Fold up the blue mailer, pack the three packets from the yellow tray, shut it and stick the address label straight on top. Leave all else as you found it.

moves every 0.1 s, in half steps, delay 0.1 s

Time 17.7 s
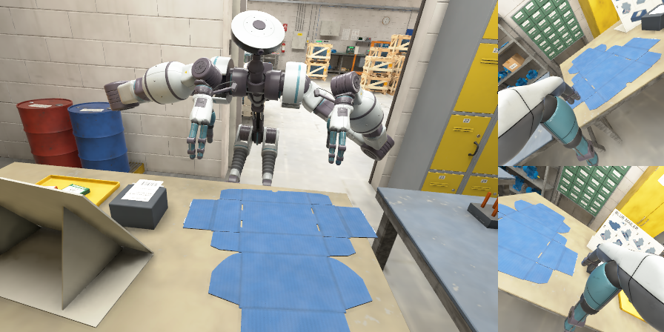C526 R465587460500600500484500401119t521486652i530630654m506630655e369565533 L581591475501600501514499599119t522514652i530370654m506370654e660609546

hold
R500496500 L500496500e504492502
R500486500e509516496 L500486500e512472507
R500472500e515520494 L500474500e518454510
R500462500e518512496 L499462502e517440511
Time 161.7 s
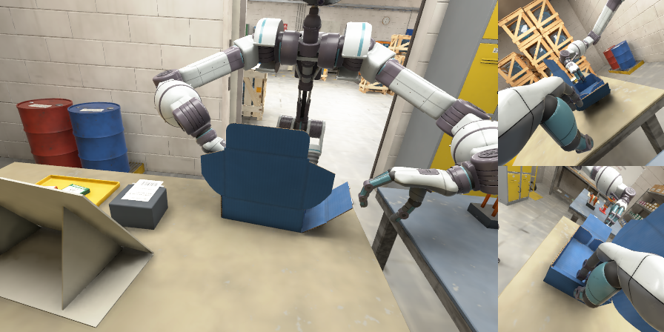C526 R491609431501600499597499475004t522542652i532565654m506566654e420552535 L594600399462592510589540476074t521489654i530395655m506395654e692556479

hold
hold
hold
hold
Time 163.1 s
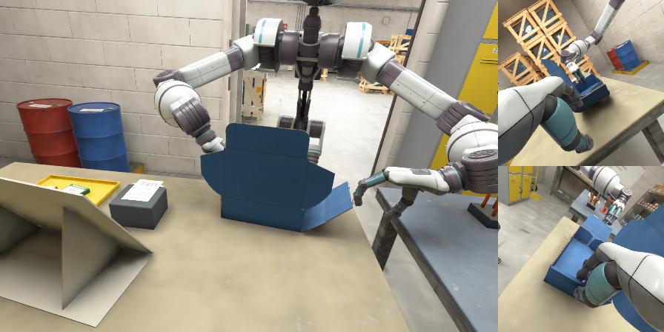C526 R491609431501600500597499476004t522542652i531565654m506566654e420552535 L593600401461591510589541478074t521489654i530395655m506395654e693557479

R501518498 L496506500501498503500
Ri498481491m500491495 L478526506503498511500
L458546514506498522500
L446542516509498530500e474554511
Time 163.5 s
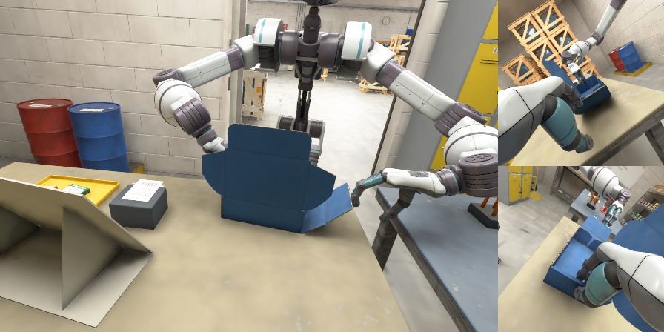C526 R491609431500600500597500476004t522541653i533565654m506566653e420551535 L589604402453588511585548480073t521489654i530395655m506396654e691561481

L441530515509500533500t500499500i500501500m500499501e469554510
L443510512508500534500e466552508
L448502512508500532500i500502500m500502500e466550508
L446496511508500527500t500498500m500501500e467544507
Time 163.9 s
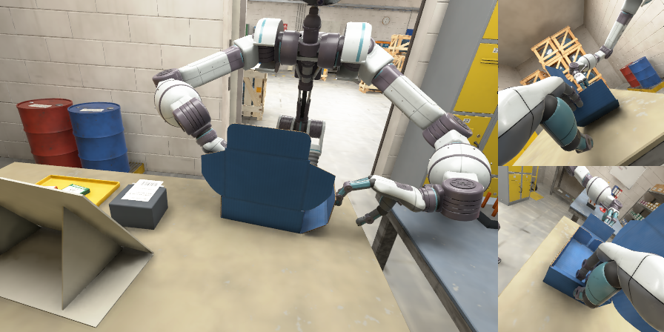C526 R491609431500600500597500476004t522541653i533565654m506566653e420551535 L577606406434573515571568483072t522488654i530396655m506396655e685572483

L443492512507500524500t500493500i500504500m500502500e465540506
L441494511505500521500t500489500i500507500m500503500e464534503
L445496508503500515500t500502500i500499500m500499500e465530501
L450502509503500511500m500498500e461536504
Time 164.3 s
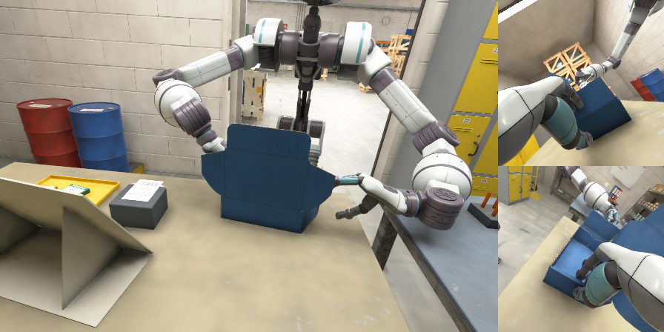C526 R491609431500600500597500476004t522541653i533565654m506566653e420551535 L565604408424562518560578485061t522481654i530401655m506398654e677579483

L453502506503500511500t500504500i500498500m500501500e458542509
L453502506502500508500t500503500i500496500m500499500e462534507
L451504510t500501500i500497500m500499500
L449504510499500497500m500499500
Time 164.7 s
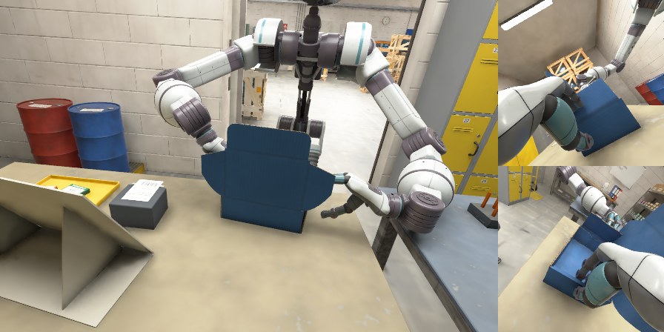C526 R491609431500600500597500476004t522541653i533565654m506566653e420551535 L555604410420558519556582487070t521487654i530397655m506396654e670586484

L451506510498500492500t500499500i500501500m500502500
L454508509495500481500t500496500i500503500m500501500
L458512509493500471500t500491499i500507500m500502500
L468512508492498466500t501483498i500511499m500505499e516454468
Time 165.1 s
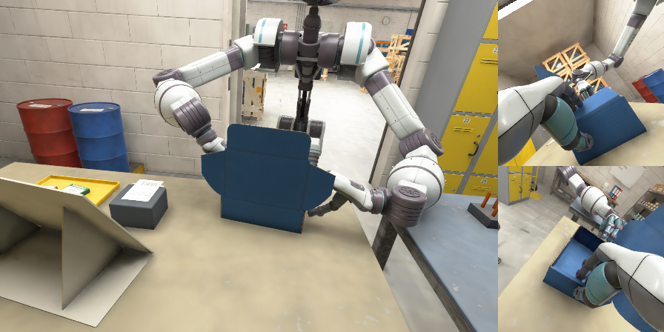C526 R491609431500600500597500476004t522541653i533565654m506566653e420551535 L546605412428567517565574484065t522483653i530399655m506398654e668584481

L477514505491498463500t501483498i500511499m500506499
L483514502491500463500t501491499i500504500m500503500
L482516504491500463500t501495500i500503500m500502501
L482520504490500465500t501499500i500500501m500500501
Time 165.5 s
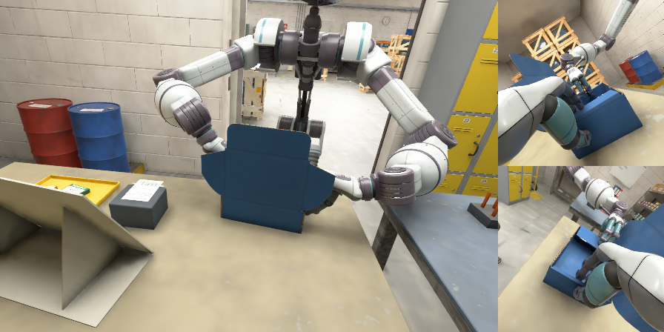C526 R491609431500600500597500476004t522541653i533564654m506566653e420551535 L544608412448585512582553481052t521477652i530406654m506403654e671573474

L485522503492500466500i500499500
L486526501493500467500
L491526500492500468500t501497500
L494524499492500473500t500495500i500503500m500503500e487468474
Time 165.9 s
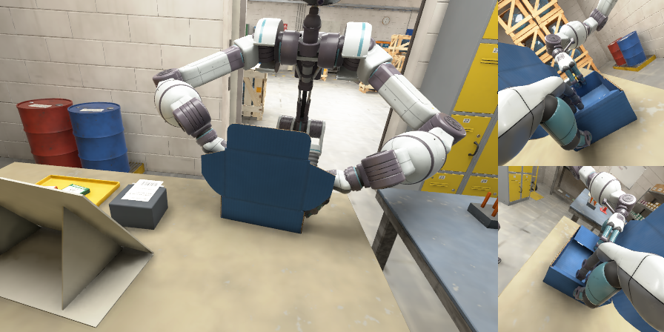C526 R491609431500600500597500476004t522541653i533565654m506566653e420551535 L543613413470595507593531478054t522479653i530405654m506403654e669566468

L496522498494500478500
L498520499496500482500
L498520499497500485500t500495500i500503500m500502500
L499514497498500487500t500494500i500504500m500502500
